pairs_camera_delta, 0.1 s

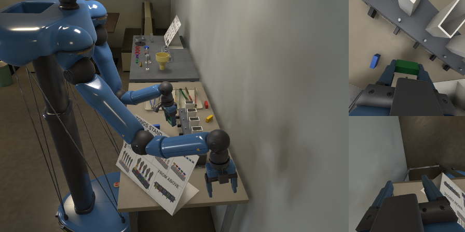R 174 272 897, 15 86 49, -98 18 -2, 79. L -20 31 1434, 11 79 60, 51 47 -72, 57. Base. Camera 992, 4 -81 -58

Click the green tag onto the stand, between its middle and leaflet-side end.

R: position x=+0 y=+0 z=+0 | L: position x=+30 y=+23 z=-30 rotation rx=+0.4 ry=+5.8 rz=+7.4 grip=-10 | base forward=+0 left=+0 turn_left=+0.0
